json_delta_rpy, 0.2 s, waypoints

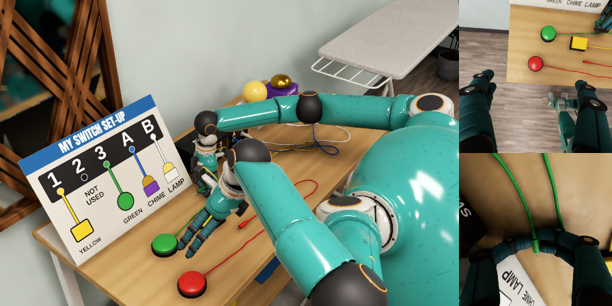R 600 64 779, 3 9 -100, -96 28 0, 7, tips 0 -13 128, 12 9 129, -12 12 130. L 327 351 1024, 40 1 -92, 1 -100 -1, 126, tips 0 75 145, 12 -74 147, -12 -74 147. Base. Camera -132 873 1725, 49 -63 -60, -79 -61 -1

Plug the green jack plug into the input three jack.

{"right": {"position": {"x": -0.5, "y": 0.0, "z": -1.1}, "rotation": {"roll": 0.1, "pitch": 0.1, "yaw": 0.0}, "grip": 0.12, "thumb": {"thumb_x": 0.0, "thumb_y": -3.0, "thumb_z": 1.0}, "index": {"index_x": 0.0, "index_y": 8.0, "index_z": 1.0}, "middle": {"middle_x": 0.0, "middle_y": 2.9, "middle_z": -0.1}}, "left": {"position": {"x": 0.1, "y": 0.0, "z": 0.0}}}
